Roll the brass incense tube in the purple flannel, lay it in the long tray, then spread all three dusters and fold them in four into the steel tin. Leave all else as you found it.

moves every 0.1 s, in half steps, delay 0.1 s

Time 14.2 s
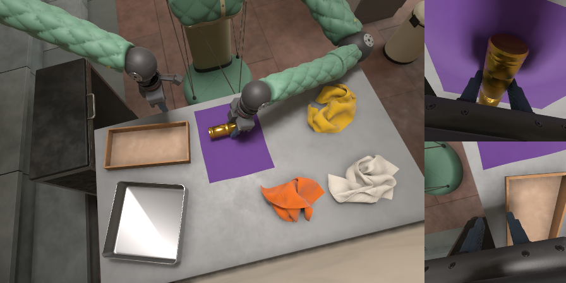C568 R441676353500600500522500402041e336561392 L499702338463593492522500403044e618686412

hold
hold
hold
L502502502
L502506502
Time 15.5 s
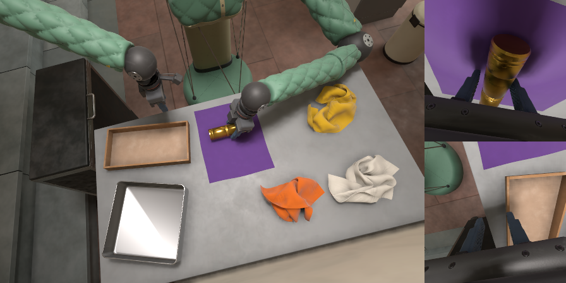C568 R441676354500600500522500402041e336561392 L499704338463593491522500402050e618686412

hold
hold
L502498502
hold
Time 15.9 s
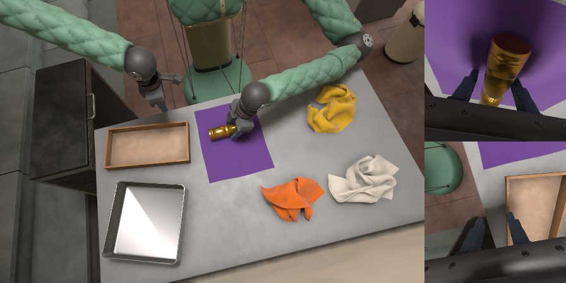C568 R441676354500600500522500402041e336561392 L498704338463593491522500402060e618686412

hold
L509478504
L519458508500500498493
L531438519502500490500
L536438533504500480490e508458483
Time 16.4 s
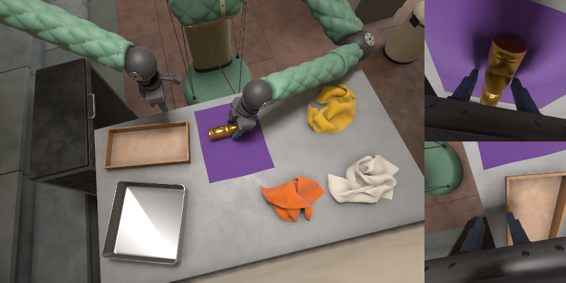C568 R441676354500600500522500402041e336561392 L501700338464593492522500403060e620684412

L531450536504500480500
L522472530503500486500
L513488517502500492500
hold
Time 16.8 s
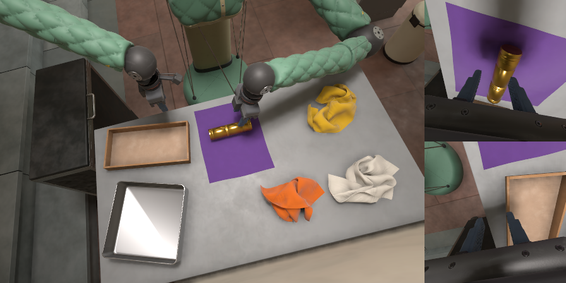C568 R441676354500600500522500402041e336561392 L506690344475597494522500403050e622677410

hold
hold
hold
hold
Le503490497
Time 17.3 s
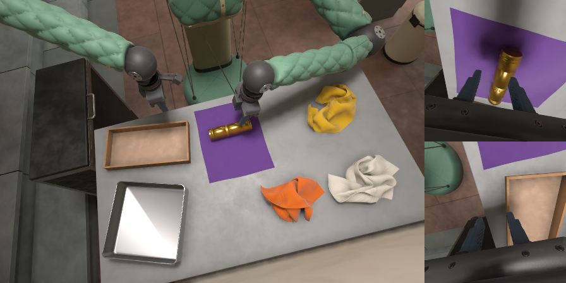C568 R441676354500600500522500402041e336561392 L507690345477597494522500403050e622676410

Le514462493
Le519442490
Le519434490
Le518434492
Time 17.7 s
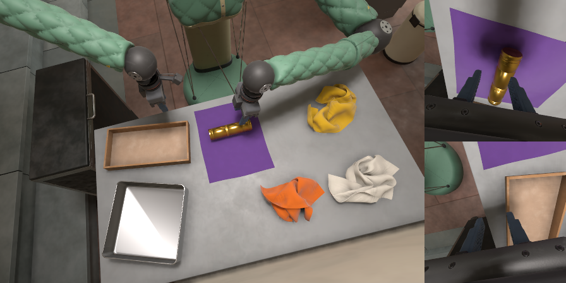C568 R441676354500600500522500402041e336561392 L507690345477597494522500403050e625669409

L502496502e518438494
Le514438493
Le512436492
Le508434492
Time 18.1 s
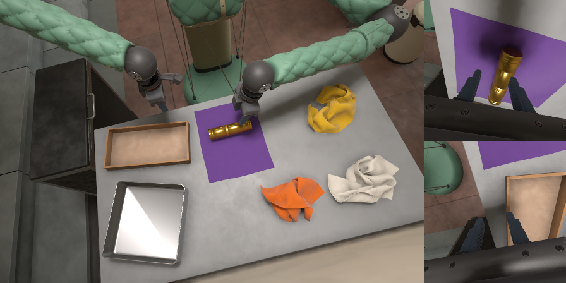C568 R441676354500600500522500402041e336561392 L507690345477597494522500403050e629654407

Le508436494
Le504434493
Le498440491
Le496438491
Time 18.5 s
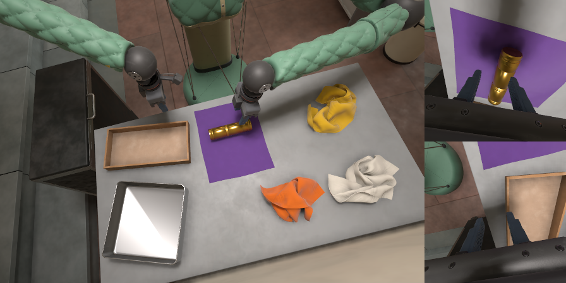C568 R441676354500600500522500402041e336561392 L507690345477597494522500403050e631639406

Le497436493
Re509500490 Le494436492
Le493436494
Le491440494
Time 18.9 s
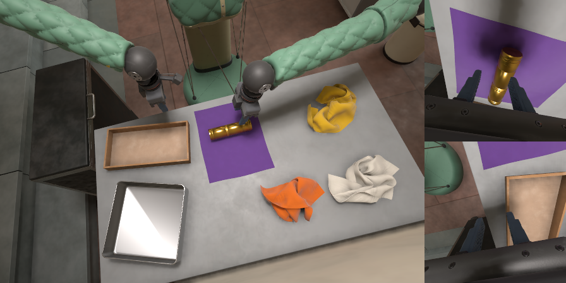C568 R441676354500600500522500402041e336561392 L507690345477597494522500403050e632625406

Le487438493
Le485442493
hold
hold
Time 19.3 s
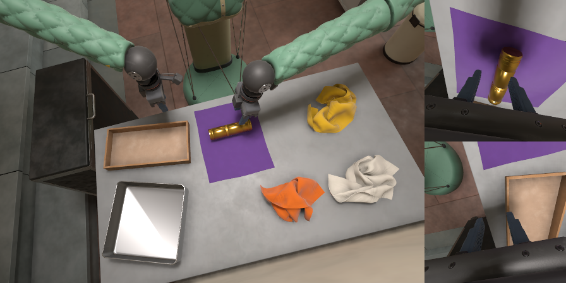C568 R441676354500600500522500402041e336561392 L507690345477597494522500403050e630611405

hold
R528504504 L511498523501500496497
R554512504 L519500543502500492495e505490507
R579526506 L528506560503500486500
